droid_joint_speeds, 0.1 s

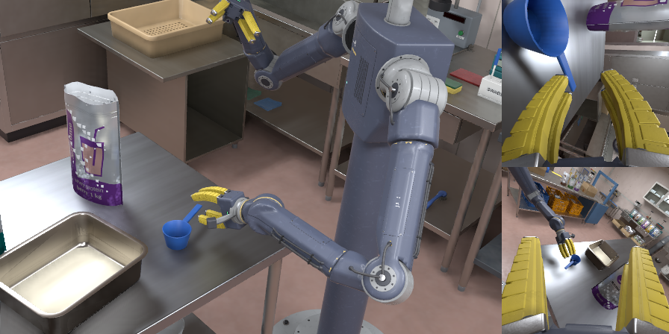R joints 26 39 19 128 -91 102 -77, 410 -252 470, 15 98 -15, 91 -7 41, 110. L joints 16 44 -44 119 -150 32 88, 529 108 96, 60 -70 -38, 28 -26 93, 45. Camera 713 1539 1163, -18 -82 -54, -98 17 7

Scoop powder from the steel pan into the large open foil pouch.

[0.00, 0.00, -0.01, -0.01, 0.00, 0.00, -0.01, 0.00, 0.35, 0.13, -0.31, -0.10, 0.54, -0.10, -0.15, 0.61]
